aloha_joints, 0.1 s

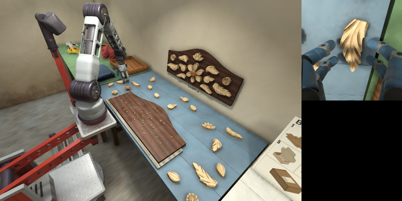R joints -42 31 114 0 36 -54, 678 334 36, 0 0 -100, -9 100 0, 58, tips 18 -37 147, 18 37 147, -18 37 147, -18 -37 147. Torso joints 348. Base. Camera 203 -753 669, 47 64 -60, 81 -58 1
[-0.727, 0.542, 1.981, 0.003, 0.622, -0.935, 0.46, 0.018, -0.037, 0.147, 0.018, 0.037, 0.147, -0.018, 0.037, 0.147, -0.018, -0.037, 0.147, 0.348, 0.000, 0.000, 0.000]

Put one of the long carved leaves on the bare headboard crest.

[-0.727, 0.566, 1.986, 0.003, 0.593, -0.935, 0.44, 0.018, -0.035, 0.147, 0.018, 0.035, 0.147, -0.018, 0.035, 0.147, -0.018, -0.035, 0.147, 0.348, 0.000, 0.000, 0.000]
